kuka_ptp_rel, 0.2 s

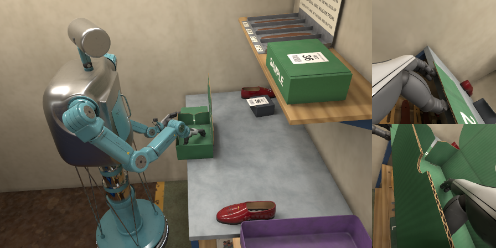R joints 33 1 -55 80 17 -58 11, 446 83 847, 2 2 -100, 72 70 3, 96, tips 15 -37 105, 21 129 107, 4 130 108. L joints -13 -1 7 71 44 46 64, 385 367 834, 100 -1 9, -2 -100 9, 64, tips 15 -7 124, 21 -86 125, 4 -86 125. Torso joints 393. Base. Camera 485 -1147 1901, -4 80 -60, 100 -1 -8

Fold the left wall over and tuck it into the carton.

R: PTP_REL {A1 0.02, A2 0.00, A3 0.01, A4 -0.06, A5 0.05, A6 0.04, A7 -0.03}
L: PTP_REL {A1 0.67, A2 0.42, A3 0.01, A4 0.07, A5 -3.10, A6 2.77, A7 -4.07}
L: GRIP(64.1)
